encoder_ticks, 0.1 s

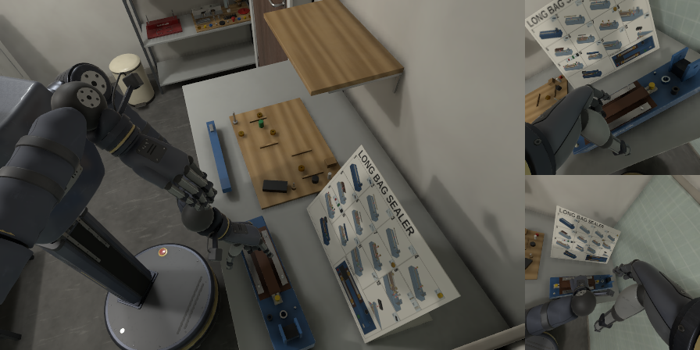R joints 116 15 -82 111 81 -98 94, 440 29 439, 0 0 -100, 100 0 0, 96, tips 15 -12 123, 21 106 124, 4 106 125, -13 107 122, -28 104 102. L joints 27 4 -39 102 -8 -100 76, 535 38 110, 5 -24 -97, -82 -57 9, 69, tips 16 11 123, 15 -104 124, 7 -43 74, -10 -40 66, -21 -39 59. Torso joints 808. Camera 728 -245 931, -24 55 -80, 95 30 -8
3364,2224,1112,3306,2974,932,3115,96,15,-12,123,21,106,124,4,106,125,-13,107,122,-28,104,102,2352,2092,1601,3209,1961,908,2908,69,16,11,123,15,-104,124,7,-43,74,-10,-40,66,-21,-39,59,808

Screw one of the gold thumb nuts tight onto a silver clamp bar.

3364,2224,1112,3306,2974,931,3115,96,15,-12,123,21,106,124,4,106,125,-13,107,122,-28,104,102,2352,2092,1601,3209,1961,908,2908,70,16,12,123,16,-105,124,7,-44,73,-10,-40,65,-21,-39,59,808
